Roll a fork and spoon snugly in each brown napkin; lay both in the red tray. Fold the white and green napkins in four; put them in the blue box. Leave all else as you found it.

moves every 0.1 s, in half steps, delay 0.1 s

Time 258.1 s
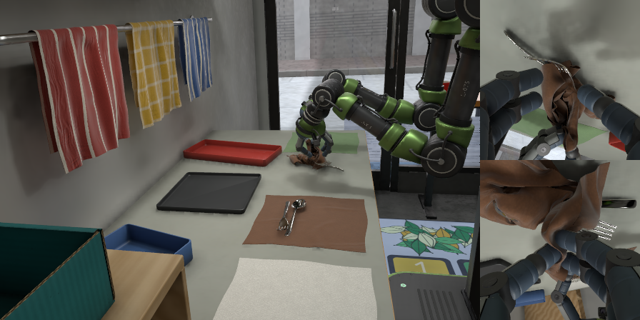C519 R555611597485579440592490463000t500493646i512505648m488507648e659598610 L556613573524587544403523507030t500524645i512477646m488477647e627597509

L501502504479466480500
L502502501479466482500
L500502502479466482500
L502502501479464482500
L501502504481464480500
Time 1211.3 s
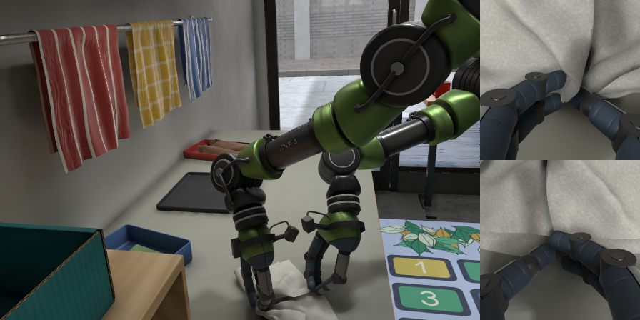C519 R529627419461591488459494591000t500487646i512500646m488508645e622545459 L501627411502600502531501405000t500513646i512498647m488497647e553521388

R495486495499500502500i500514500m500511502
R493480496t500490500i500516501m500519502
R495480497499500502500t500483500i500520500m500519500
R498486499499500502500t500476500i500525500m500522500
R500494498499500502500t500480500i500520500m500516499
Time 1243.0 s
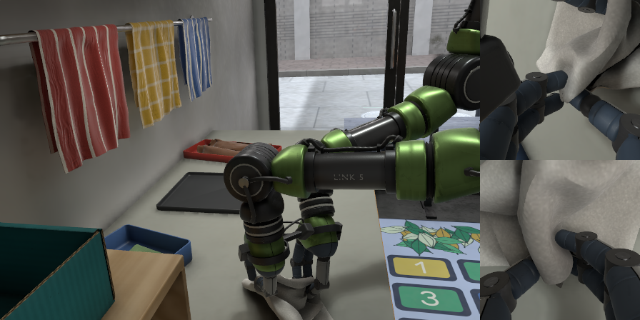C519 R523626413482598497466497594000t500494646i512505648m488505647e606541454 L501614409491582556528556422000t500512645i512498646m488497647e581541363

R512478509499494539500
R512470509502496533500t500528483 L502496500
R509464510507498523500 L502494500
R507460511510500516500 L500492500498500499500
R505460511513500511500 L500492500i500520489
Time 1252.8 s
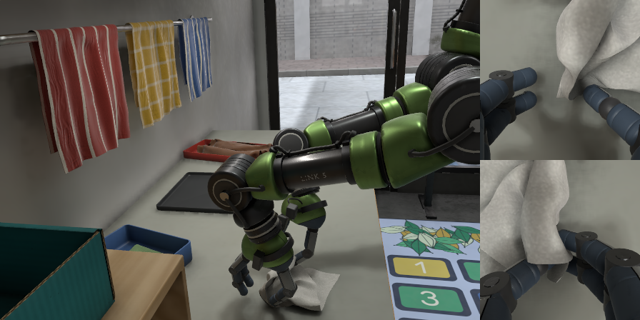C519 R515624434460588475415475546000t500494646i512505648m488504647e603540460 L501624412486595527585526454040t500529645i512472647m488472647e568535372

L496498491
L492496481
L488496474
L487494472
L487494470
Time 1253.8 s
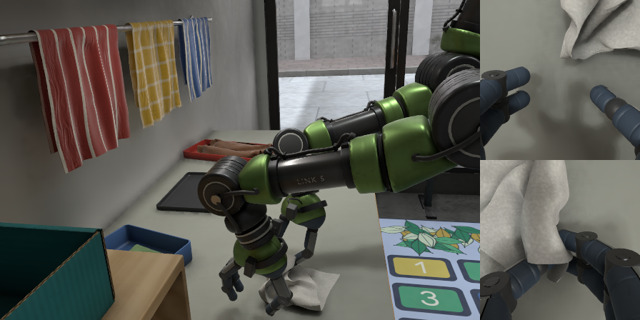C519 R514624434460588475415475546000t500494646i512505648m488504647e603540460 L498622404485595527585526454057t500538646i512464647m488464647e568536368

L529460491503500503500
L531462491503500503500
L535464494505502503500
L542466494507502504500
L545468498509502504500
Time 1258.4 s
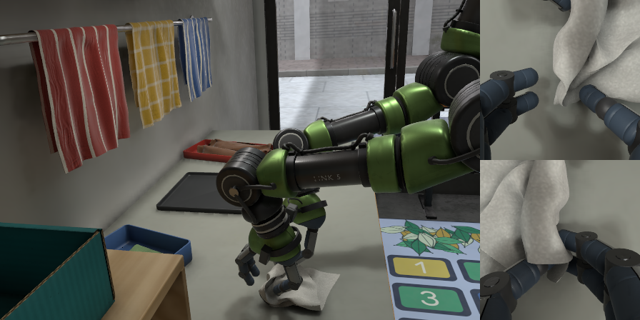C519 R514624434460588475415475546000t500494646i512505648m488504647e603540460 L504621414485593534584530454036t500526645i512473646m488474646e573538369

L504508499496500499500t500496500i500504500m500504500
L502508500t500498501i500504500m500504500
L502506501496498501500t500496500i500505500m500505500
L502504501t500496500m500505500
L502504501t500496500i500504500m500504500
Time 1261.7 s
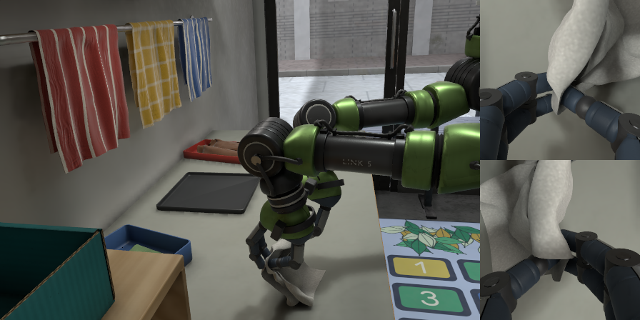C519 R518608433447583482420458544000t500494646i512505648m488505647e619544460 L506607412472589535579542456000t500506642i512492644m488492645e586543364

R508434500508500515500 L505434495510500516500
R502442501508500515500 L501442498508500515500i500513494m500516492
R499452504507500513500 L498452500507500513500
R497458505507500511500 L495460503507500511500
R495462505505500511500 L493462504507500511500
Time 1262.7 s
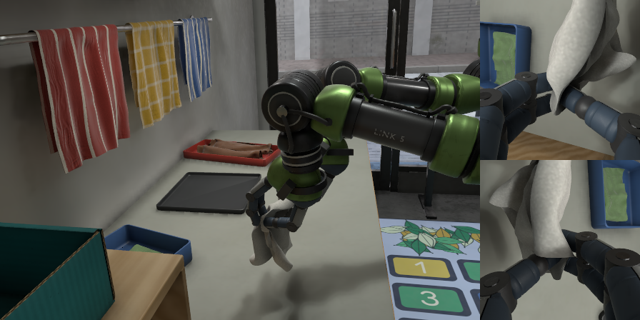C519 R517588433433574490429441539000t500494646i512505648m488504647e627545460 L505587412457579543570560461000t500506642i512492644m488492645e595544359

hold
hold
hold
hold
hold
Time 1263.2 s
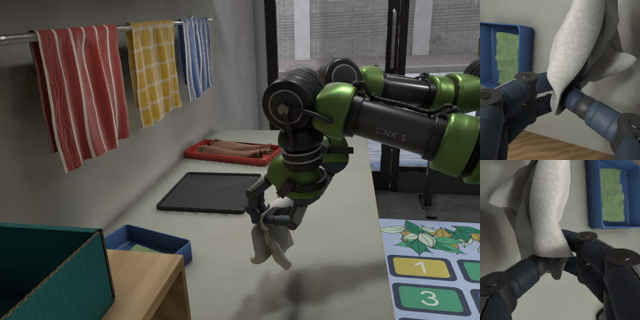C519 R517587434433573490430440539000t500494646i512505648m488504647e627545460 L505587412456579544570560462000t500506642i512492644m488492645e595544359

hold
hold
R503500497 L501500498
R504500493500498500500 L502500491 B501498498
R505500486 L504500483500498500500 B503496497
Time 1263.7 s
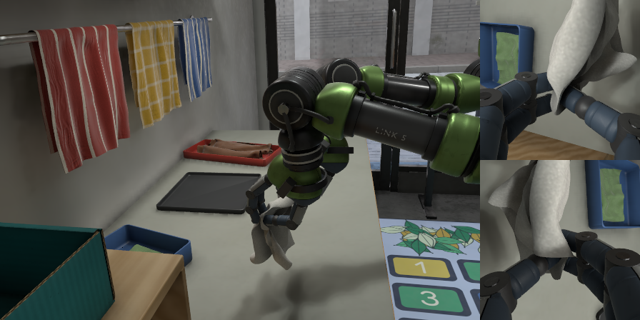C519 R517587433433573490430440539000t500494646i512505648m488504647e627545460 L505587412456579544570560462000t500506642i512492644m488492645e595544359

R508500480 L507500476 B505495495
R508502473500496500500 L507500470500496500500 B506494494
R510502463 L509500461 B506492492
R510500456500494500500 L511500452500496500500 B507490491
R515498451500494500500 L516500447498494500500 B508490490
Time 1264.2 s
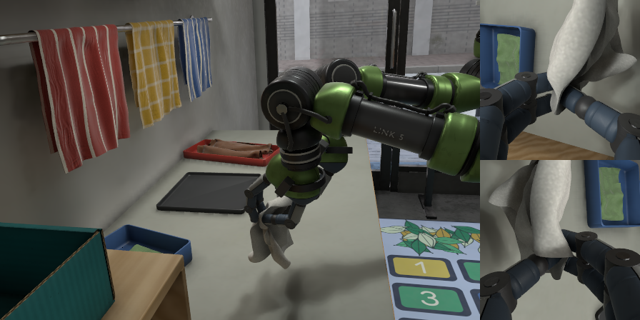C519 R517587434432573491430440539000t500494646i512505648m488504647e626545464 L504587413457579544570560461000t500506642i512492644m488492645e595545362

R514498447500494500500 L517500442498494500500 B509489490
R515500443500494500500 L516502439498494500500 B510488489
R514502439500494500500 L515502435500494500500 B510488489
R514502439500494500500 L517500434500494500500 B510488489
R516500439500492500500 L517500434500494500500 B510488489
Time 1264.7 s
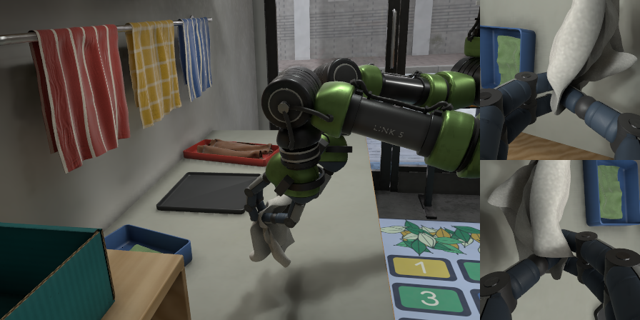C519 R517587435432573491430440539000t500494646i512505648m488504647e625545471 L504587414457579544570560461000t500506642i512492644m488492645e596545368

R517500441 L518500436500494500500 B509488489
R515500443498494499500 L516500439500494500500 B508489489
R514500445498494499500 L517500442498494500500 B508490490
R513500450500494500500 L514500447498494500500 B508491491
R510500456500494500500 L511500452 B507492493
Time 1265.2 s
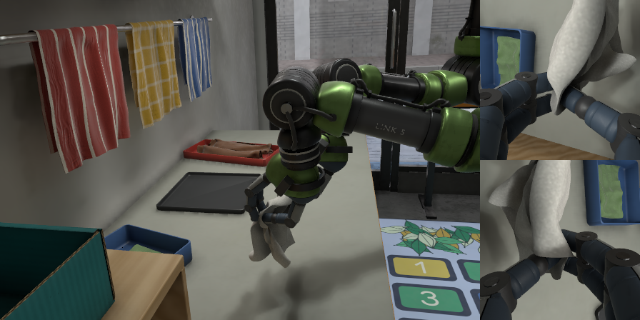C519 R517587435432573491430440539000t500494646i512505648m488504647e623545477 L504586414457579544570560461000t500506642i512492644m488492645e599545375

R508500465 L509500461500496500500 B505494494
R508500473 L507500470 B504496495
R508500480 L507500476 B502497497
R507500486500498500500 L505500485500498500500
hold
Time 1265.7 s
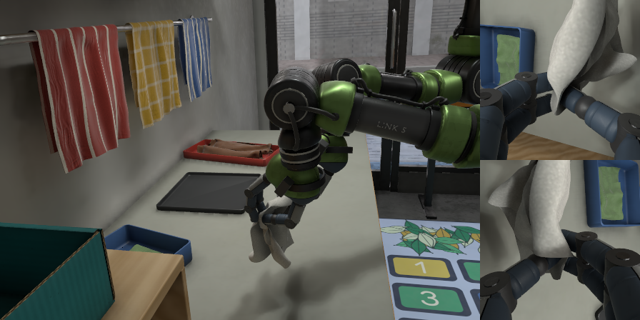C519 R517587434432573491430440539000t500494646i512505648m488504647e621545480 L504587413457579544570560461000t500506642i512492644m488492645e600545379

hold
hold
hold
hold
hold
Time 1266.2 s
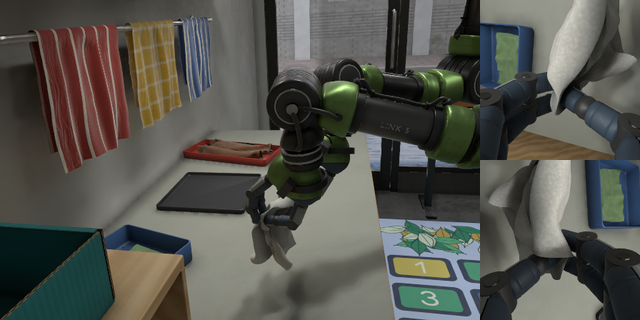C519 R517587433432573491430440538000t500494646i512505648m488504647e621545480 L505587412457579544570560462000t500506642i512492644m488492645e601545379

hold
R502498500 L502498500 B501500500
B508502500
B520505500
B532507500
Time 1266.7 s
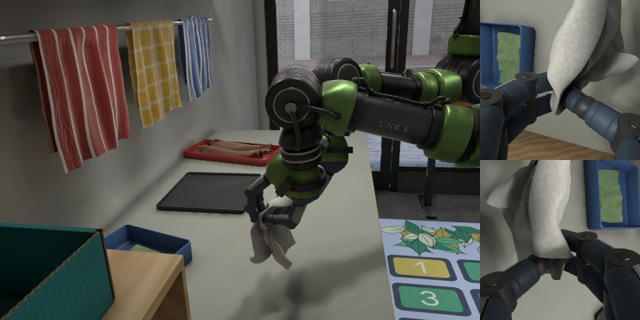C519 R516586433432573491430440538000t500494646i512505648m488504647e620545480 L504586412456578544570560462000t500506642i512492644m488492645e599545379

B542509500
B549511500
B552513501
R502500501 B552513501
L506498499 B549511500
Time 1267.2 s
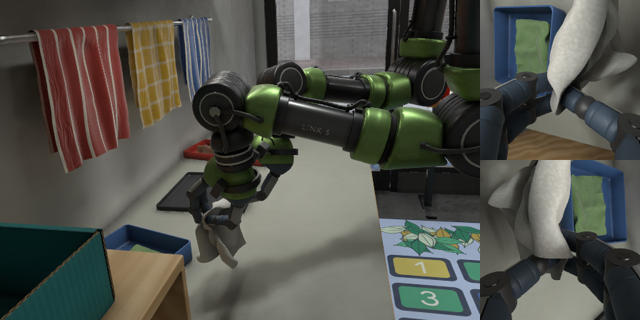C519 R489587437433573490430440538000t500494646i512505648m488504647e596545483 L476587416457579544570560462000t500506642i512492644m488492645e576545383

B543509500
B534508500
B523506500
B511503500
hold
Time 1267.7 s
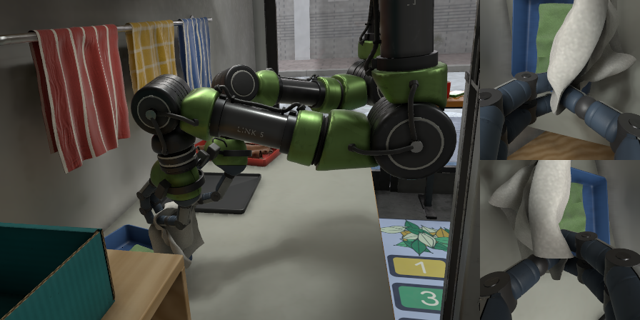C519 R469587440433573491429440538000t500494646i512505648m488504647e575545486 L457587419457579544570560462000t500506642i512492644m488492645e555545385

hold
hold
hold
hold
hold
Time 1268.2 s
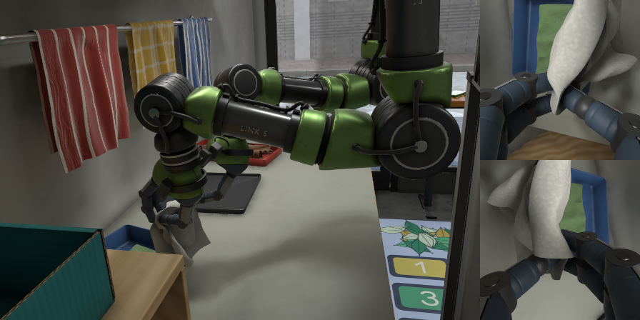C519 R471587439432573491430440538000t500494646i512505648m488504647e574545486 L458586418457579544570560462000t500506642i512492644m488492645e554545385

hold
hold
hold
hold
hold
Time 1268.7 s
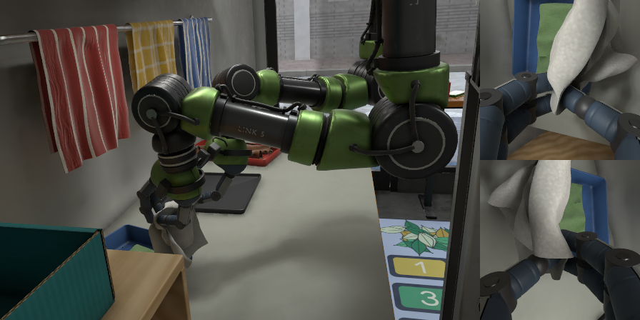C519 R470587439433573491430440538000t500494646i512505648m488504647e574545486 L458586418457579544570560462000t500506642i512492644m488492645e554545385

hold
hold
hold
hold
hold
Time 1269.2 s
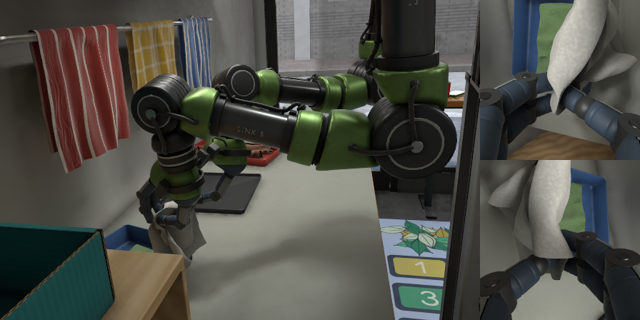C519 R470587439433573491430440538000t500494646i512505648m488504647e574545486 L458587418457579544570560462000t500506642i512492644m488492645e554545385

R504502501 L502502500
R502516501e500516500 L502516500e500516500
R502534500e500534500 L502534500e500534500
R502550500e500548500 L502550500e500548500
R502554500e500554500 L502554500e500554500
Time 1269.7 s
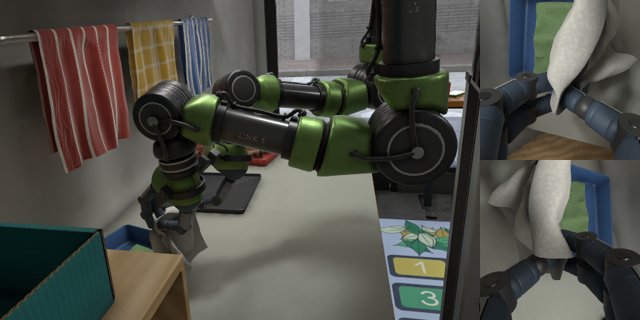C519 R470591439433573491430440538000t500494646i512505648m488504647e574547486 L458590418457579544570560462000t500506642i512492644m488492645e554547385

R502548501e500554500 L502550501e498554500
R502534501e500542500 L502534501e498542500
hold
hold
hold
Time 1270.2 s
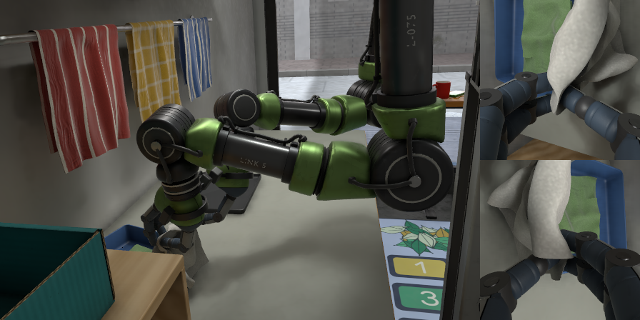C519 R470599439433573491430440538000t500494646i512505648m488504647e574556486 L458598418457579544570560462000t500506642i512492644m488492645e554556385

L502500500
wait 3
R493502504 L492504502
R483506508 L481506507
R476508512 L473510508500500498500
R474510512500500498500 L469510509
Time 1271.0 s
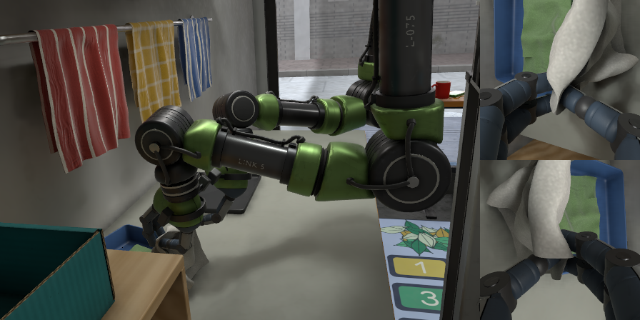C519 R469599440433573491430440538000t500494646i512505648m488504647e573556486 L457599419457579544570560462000t500506642i512492644m488492645e553557386

R472510513 L471512509498498499500
R472508513498498499500 L469510509t500483491
R467508516498498499500 L464508513
R461508519 L457508516500500498500
R454506521500500498500 L451506520
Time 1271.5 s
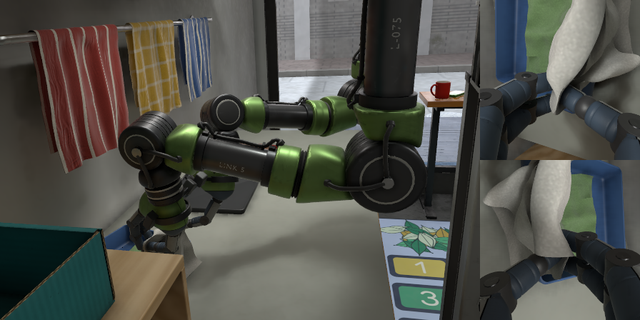C519 R463601442433574490429441538000t500494646i512505648m488504647e568555484 L451601421457580543571559462000t500506642i512492644m488492645e545557387

R452508524499500496500 L449506520497500497500
R452508524 L452508522
R457510525497500497500 L454508521497500497500
R458510524497500495500 L456510523497500497500
R458510524497500495500 L458510522497500495500
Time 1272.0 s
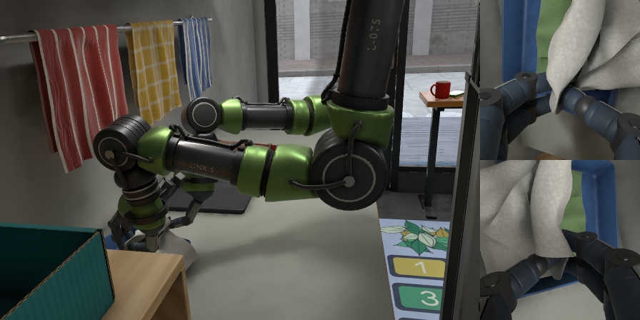C519 R452604446435575489427443539000t500494646i512505648m488504647e559553483 L440603425459581542572557461000t500506642i512492644m488492645e534556390

R463512525497500495500 L460512522497500495500
R466514522497500495500 L463514519497500495500
R468514522497500495500 L465514518
R470516520 L467516518497498497500
R470518520497500497500 L469518518497498495500
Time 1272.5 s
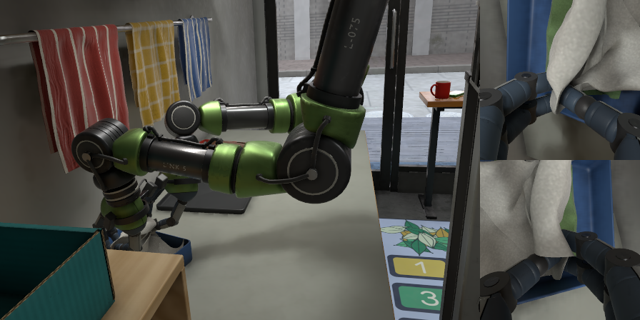C519 R444607451438578487425447540000t500494646i512505648m488504647e550550483 L431606430463583540574553460000t500506642i512492644m488492645e523554393

R472520519497500495500 L469520518497500495500
R472520519497500495500 L469520518497500495500
R474520519497500495500 L471520515497500495500
R483514514 L480514511
hold
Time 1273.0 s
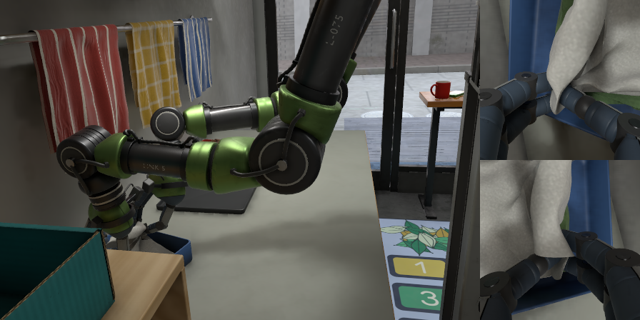C519 R437611454441579485424451541000t500494646i512505648m488504647e542547483 L425611433466586538577549459000t500506642i512492644m488492645e514551396

hold
hold
hold
hold
R491506506500500498500 L490506502
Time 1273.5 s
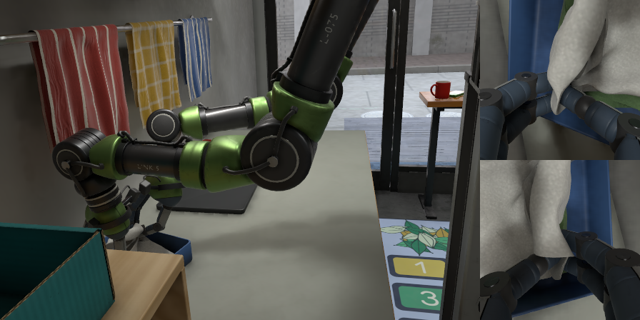C519 R436612455442580485423452542000t500494646i512505648m488504647e540546484 L424612434467586538577548459000t500506642i512492644m488492645e512551396

R481514508499500496500 L481514505498500499500
R474520510497500495500 L473518508497500497500
R474522510497500495500 L471522509497500495500
R476520512497500495500 L471520509497500495500
R478520511 L475520508497500495500
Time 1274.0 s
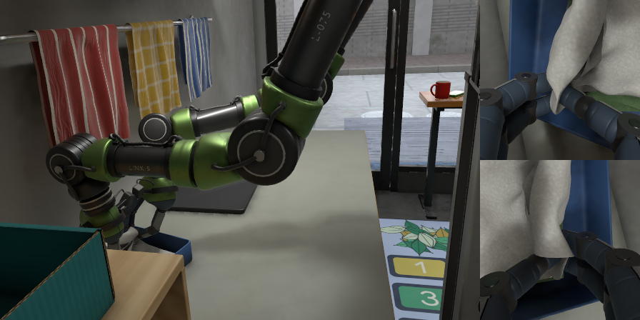C519 R432615457444581484422454542000t500494646i512505648m488504647e533542484 L420615435468587537578546458000t500506642i512492644m488492645e507548398

R480518511497500495500 L479518507497500495500
R482518510 L481518507497500495500
R486518510497500495500 L483518506
R488518509 L487518507
R490518509 L487518507498500499500
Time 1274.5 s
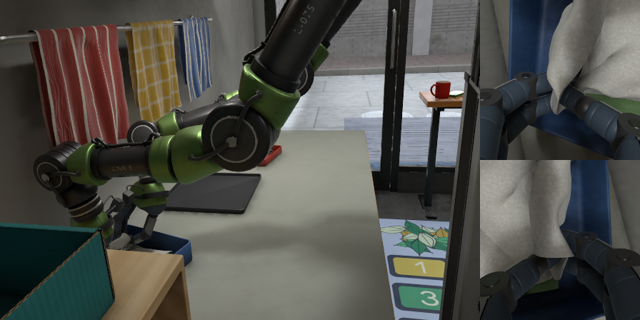C519 R427620458446583483420457543000t500494646i512505648m488504647e524535484 L415619437472589535580542457000t500506642i512492644m488492645e498544401

R492516508500500498500 L489516507
R496510507500500498500 L493510504
L499504502500500498500
hold
hold
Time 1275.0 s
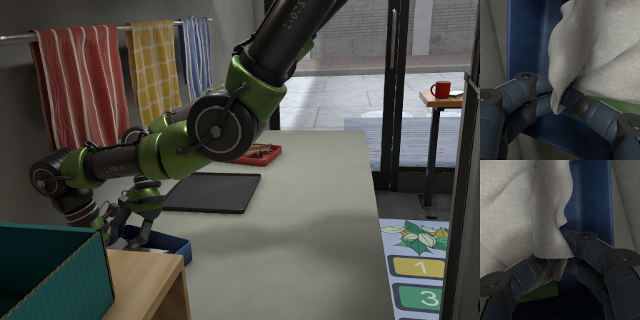C519 R425623459448583482420459544000t500494646i512505648m488504647e516527484 L413623438473590534580541457000t500506642i512492644m488492645e493540403

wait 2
L502500500
hold
Rt500525485i500479488m500480489
R504500501500500502500t500513492i500489493m500490494
R504500501501500504500t500499498i500502497m500502498
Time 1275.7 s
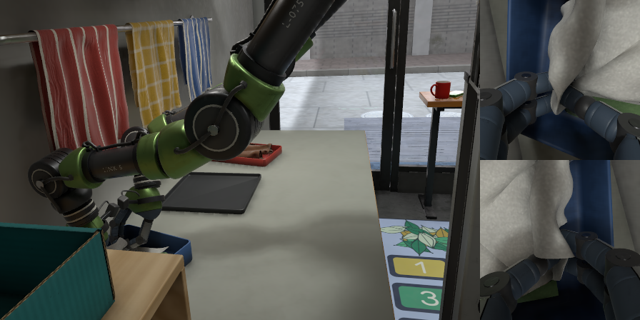C519 R424623459448583482420459544000t500494646i512505648m488505647e515527484 L412623438473590535580540457000t500506642i512492644m488492645e493540403

R504502501t500493500i500507499m500507499
R505500503503500503500t500492500m500507499
R502500501503498503500t500490501i500508500m500509501
R502500501503498505500i500507500m500507501 Li500514494
Ri500504500
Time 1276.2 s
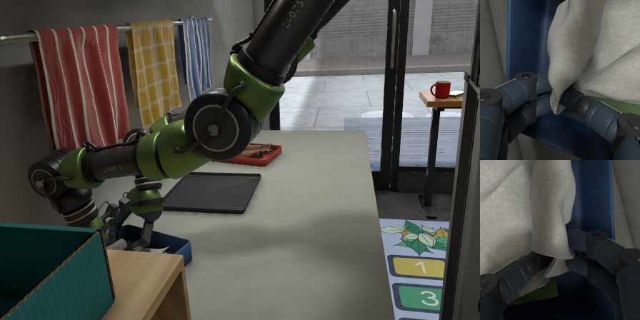C519 R424624460446582483421457543010t500486645i512513647m488513646e516528484 L412623438473590534580541457000t500506642i512492644m488492645e493540403

R504500499501500504500t500494500i500504500m500504500
R508498500i500503500m500503500 Lm500517492
R510498500500500500500t500491501i500505500m500505500
R513496501500500498500t500491501
R512496499t500489501i500505500m500505500
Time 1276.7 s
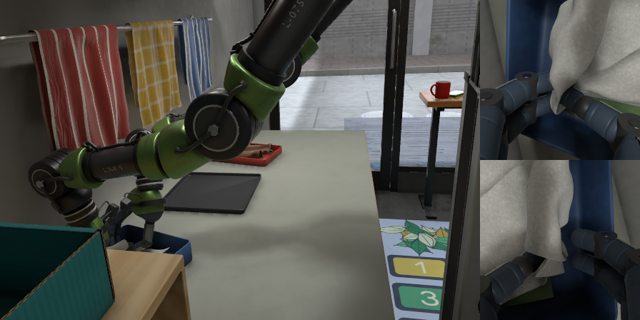C519 R425624460445582483421455542021t500481645i512519647m488519647e518530484 L412623438473590535580541457000t500506642i512493644m488492645e493540403

R513498501497500497500t500490501
R513498501t500489501i500505500m500505500
R513498501497500497500t500490501
R513498501t500488501i500505500m500505500
R513498501499500496500
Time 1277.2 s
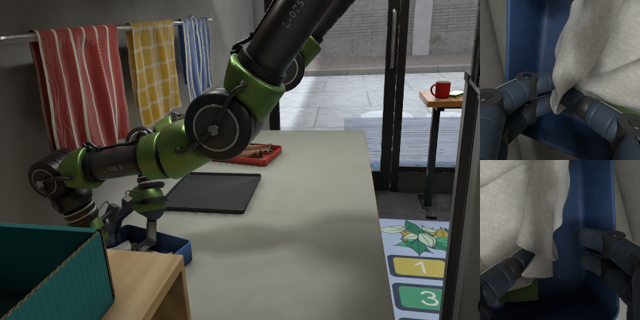C519 R426623460446582482420457543036t500472645i512525647m488525647e520532484 L412623438473590535580541457000t500506642i512493644m488492645e493540403

R513500501t500488501i500505500m500505500
R514500499499500496500i500503500m500503500
hold
hold
Rt500495501
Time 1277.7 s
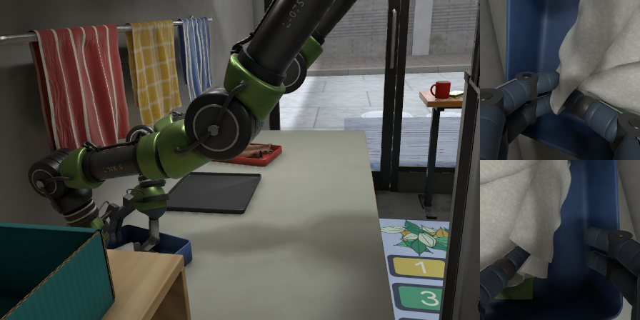C519 R427622459448583482420459543047t500465645i512530647m488529647e521533484 L412623438473590535580541457000t500506642i512493644m488492645e493540403

R507502503t500496501
Rt500497501
Rt500498501
hold
Rt500502500i500498500m500498500
R502502501t500502499m500497499
R500502502500500502500t500508498i500493499m500493499
R497502503503500503500t500502500i500499500m500499500
R495502503t500507499i500495499m500495499
R494500501503500503500t500501501i500498500m500499500
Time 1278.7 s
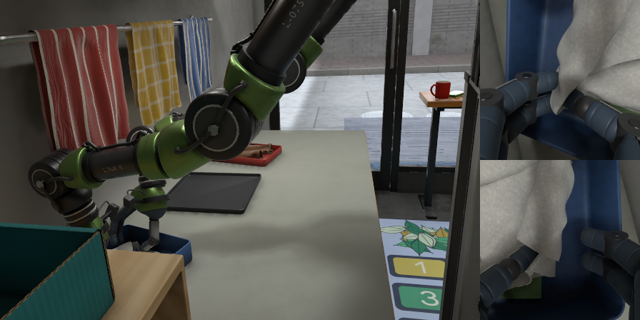C519 R427623460448583482420459543037t500472644i512525646m488525646e521533484 L412623438473590535580541457000t500506642i512493644m488492645e493540403

R496500501501500504500t500502500i500497500m500497500
R496500501501500504500t500509498i500491498m500492498
R497500503501500504500t500503501i500497501m500496501
R495500503t500502502
R496498501501500504500t500500501i500500501m500500501
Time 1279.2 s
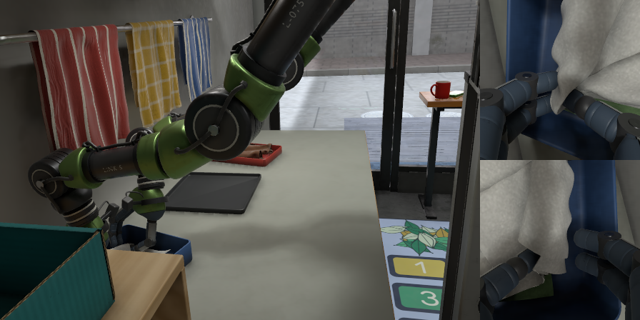C519 R426623460446582483421457543023t500479644i512519645m488519645e519531484 L412623438473590535580541457000t500506642i512493644m488492645e493540403

R498500500503500503500t500509497i500492498m500492498
R498500500503500505500t500501500i500498500m500499500
Rt500504499i500496499m500496499
R499498502501500506500t500499502i500499501m500499501
R499500502t500503499i500497499m500497499
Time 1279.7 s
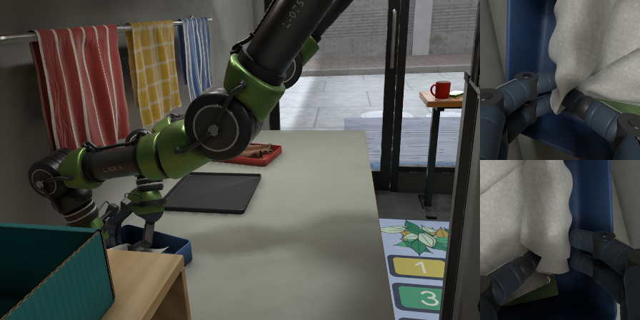C519 R424624460444581484422454542017t500482644i512517646m488517646e519531484 L412623438473590535580541457000t500506642i512493644m488492645e493540403

R499500502503500503500t500511496i500490497m500491497
Rt500517492i500485494m500485494
Rt500513495i500489496m500489496
R504498501500500502500t500506499i500494499m500494499
Rt500501500i500498500m500497500
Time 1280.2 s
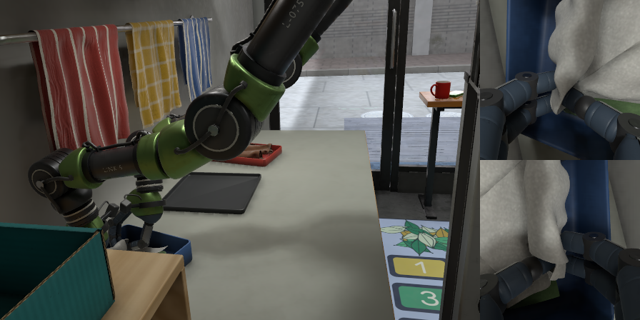C519 R423624460442580485423452541000t500493641i512507643m488508643e518530483 L412623438473590535580541457000t500506642i512493644m488492645e493540403

R504498501t500499502i500500501m500499501
Rt500498502
Rt500497502i500501501m500501501
hold
Rt500498501i500501501
R504496501t500498501i500501501m500502501
R506494501t500498501i500501501
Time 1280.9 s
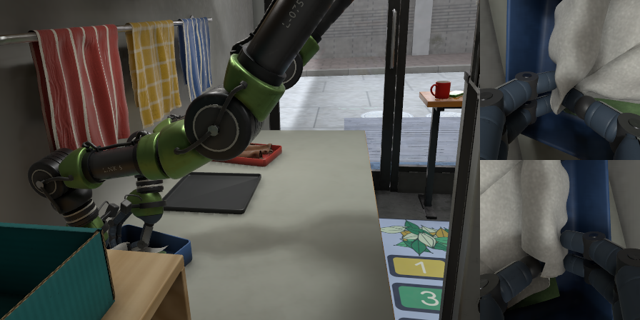C519 R423624460442580485423451541002t500490644i512509645m488509645e519531483 L412623438473590535580541457000t500506642i512493644m488492645e493540403

Rt500498501
hold
hold
hold
R502492501t500499500i500501500m500501500
R503490503t500497500i500503500m500503500
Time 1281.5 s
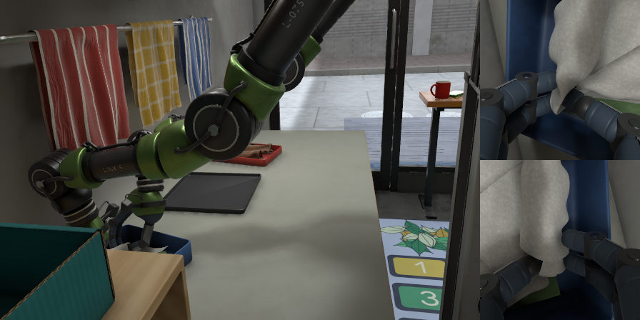C519 R424624460442580485423451541005t500488645i512510646m488510646e520532484 L412623438473590535580541457000t500506642i512493644m488492645e493540403

R501486504t500494501i500507501m500507501
R503486503t500495501m500506501
R505486503t500493500i500508500m500508500
R508490500500500498500t500496500i500504500m500504500
R510490500t500494500i500506500m500506500
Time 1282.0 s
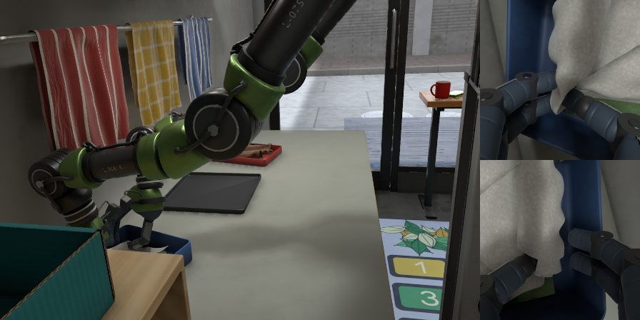C519 R424622461442580485423452541018t500482645i512516647m488517647e521533484 L412623438473590535580541457000t500506642i512493644m488492645e493540403

R512490499498500499500i500504500
R512490499498500499500t500495500i500506500m500506500
R510490500m500504500
R512492499500500498500t500495500i500506500m500505500
R512492499500500498500i500504500
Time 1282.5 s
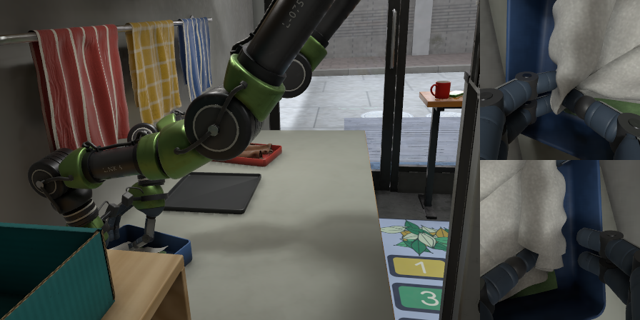C519 R425620460443580484422453542032t500475645i512524647m488524647e524535484 L412623438473590535580541457000t500506642i512493644m488492645e493540403

R510492500500500498500t500495500i500505500m500505500
R512490499498500499500
R516478498498500500500t500497500i500503500m500503500
R522466499499498504500t500498500i500502500m500502500
R526456498497498507500
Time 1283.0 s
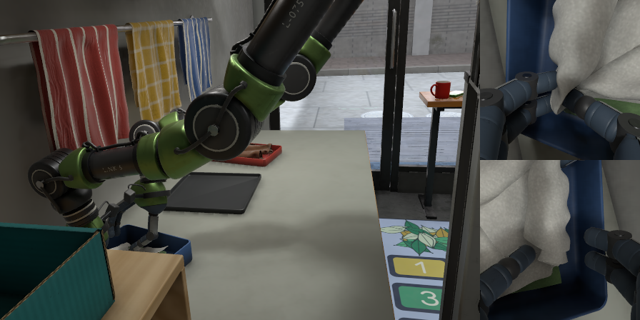C519 R427618460444581484422454542043t500469645i512529647m488529647e527538485 L412623438473590535580541457000t500506642i512493644m488492645e493540403

R530450497498496509500m500501500
R532448497496496509500
R535448494494494510500
R537450493492494510500
R537450491493494512500
